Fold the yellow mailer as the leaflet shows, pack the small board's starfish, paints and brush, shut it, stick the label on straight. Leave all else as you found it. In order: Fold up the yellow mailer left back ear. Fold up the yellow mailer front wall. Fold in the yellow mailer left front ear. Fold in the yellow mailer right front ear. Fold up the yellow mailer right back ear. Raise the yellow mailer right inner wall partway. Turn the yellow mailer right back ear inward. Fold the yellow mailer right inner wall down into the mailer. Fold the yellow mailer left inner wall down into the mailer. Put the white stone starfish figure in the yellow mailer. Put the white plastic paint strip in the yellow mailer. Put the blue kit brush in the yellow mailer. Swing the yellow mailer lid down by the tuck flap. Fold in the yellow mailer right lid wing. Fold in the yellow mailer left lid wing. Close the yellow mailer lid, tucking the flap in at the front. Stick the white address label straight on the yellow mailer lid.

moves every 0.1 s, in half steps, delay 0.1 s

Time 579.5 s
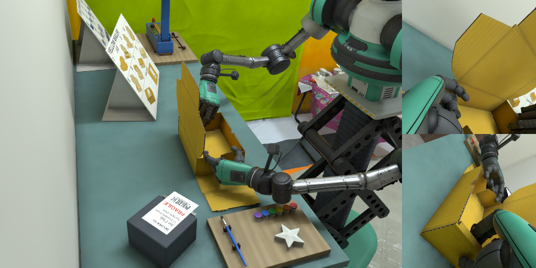C534 R507663512467592478529488405004t515533623i523552625m507552625r490541560l478541554e580638590 L520657461478517596597500522045t521495623i516412624m506457574r490459566l479461559e636634423

R497502509466486491500 Li496498500
R495500508466486491500t504524490i497487494m499483490l501500499 Li496498499m501500500
R495500508467486490500 Lm501499500
R495500510466486491500t503526489i497485493m497482488r500500499 Lt491503499i495499499
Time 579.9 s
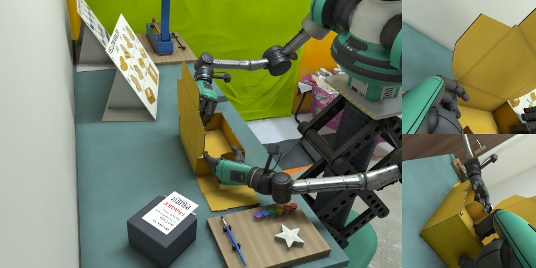C534 R507663513476585454537464414004t515534623i523553626m508553626r490542559l478541554e581639589 L520657461478517596597500522047t521496624i516411624m506457574r490459566l479461559e636634423

R497498509477492494500 Li495498499
R499500503500500500500t504529488i498482493m498482488
R501500497520508506500t505530487i499481492m499482487r500500499l500500499 Lt491501499
R501500494529512508500 Lt494501500i495497499
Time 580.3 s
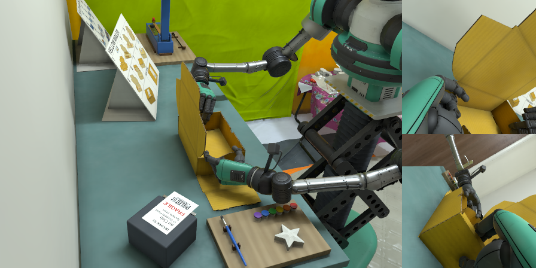C534 R507663513480581444539454420005t514533623i519555625m505552626r490542558l479541553e581639588 L520657461478517596598501522048t520497623i515412624m507456574r490459566l479461559e636634423

R500502493532514505500t506531486i502483493m498480486l500501499 Li495496499m499500501
R502506492533514507500 Lt494501500
R501506494529512508500t506533484i502483492m498479485r500501499 Lt491500499
R501508497
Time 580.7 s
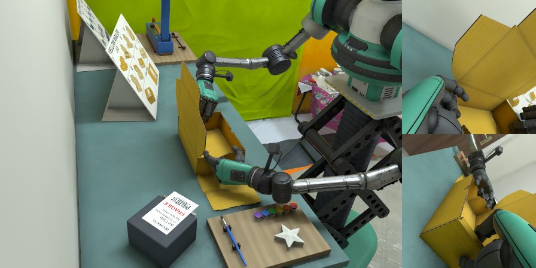C534 R507663513471590467532477408003t514533623i518551625m506552625r490542557l478541552e581638591 L520657461478517596598501522048t520497623i515411624m506456574r490459566l479461559e636634423

Rt506536482m498479485
R498508501502500499500 Lt494501500
Lt494500500m500501500
Li496496499
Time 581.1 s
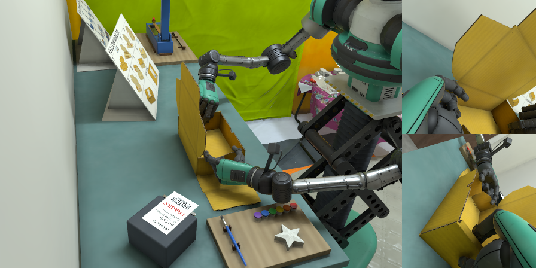C534 R507663513468591473530483406003t514533623i521551624m506551625r490543557l478542552e580638591 L520657461478517596598501522047t520495623i515411624m506456575r490459566l479461559e636634423

Lt494500500
Rt504530486i500488495m499481487r500500499l500500499
R498510504t503523491i501492497m499484490
R497514507t502518494i501495498m499486491 Lt494500500m501500499
R498520508t502515496i499498499m499488492
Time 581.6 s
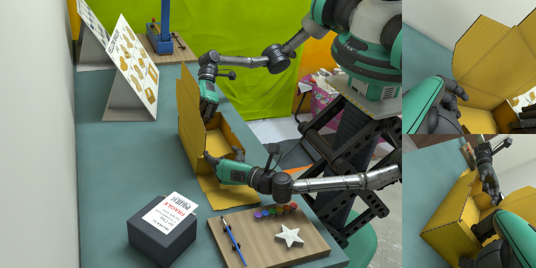C534 R507663513468591473531483406003t514533623i524551625m506552625r490543556l478542551e580637591 L520657461478517596598501522047t520495623i515411624m506457575r490459566l479461559e636634423

R497526509t502512496i499498499
R498532508t502510497i499498499m498488493
R498534508t503508498m496488494
R497534507t504506499m496488494 Lt494501500i496498499
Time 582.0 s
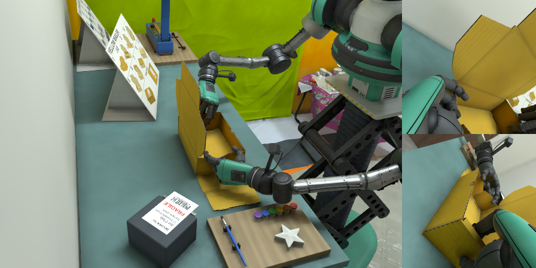C534 R507665513468591473531483406004t513534622i524554625m509553625r490543556l478542551e581638591 L520657461478517596598501522046t520495623i515410624m507457574r490459566l479461559e636634423

R494530506m497489495 Lm499500500
R494530506t503508498i498493498m499493498 Li496498498
Rt502508498 Lt494502500
R495530508i498494498 Li496499499
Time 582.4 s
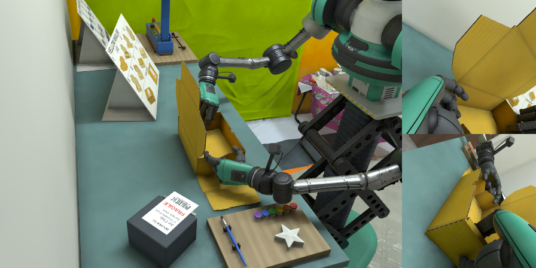C534 R507665513467590473531483406005t514534623i524553626m507553625r490543555l478542551e581638591 L520657461478517596598501522046t520495623i515410624m506457574r490459566l479461559e636634423

hold
Rt502507498 Lt495503500
hold
R496524505 Lm500499501
R498510501 Lt495503499
R499502498t501504499i499497499m500496498
Rt500501500i500499500m500499500 Lt493503500
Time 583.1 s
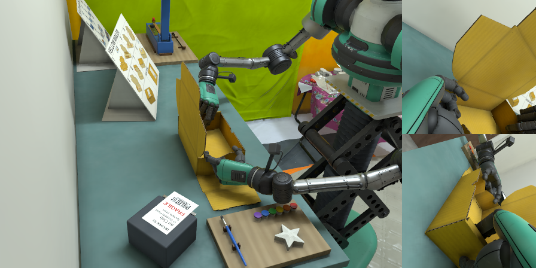C534 R507665513468591473531483406005t514534623i523553626m507554626r490543556l478542551e581638591 L520657461478517596598501522047t521496624i515411624m506456574r490459566l479461559e636634423

R497502499t500499500i500501500m500501500r500501500 Lt494502500m501500500
Ri500502500m500502500
Rt500498500i500503500m500503500 Lt494501500
Rt501498500i500503500 Li496497500
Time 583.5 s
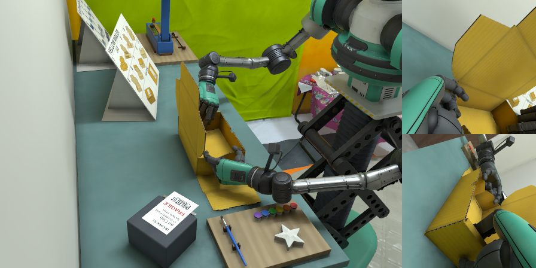C534 R507665513468591474530484406008t513532623i524555626m507555626r490544556l478542551e581638591 L520657461478517596597501522048t521497624i515411624m507456575r490459566l479461559e636634423

Rt501492500i501513500m500511499r500499502l500499501 Lm500501500
Rt501490501i501517499m499516498r500498505l501498505 Lt495501499
Rt501493501i500515498m499516498r500496505l500499504
Rt501498501i499509498r499499504l500499503 Lm499500499
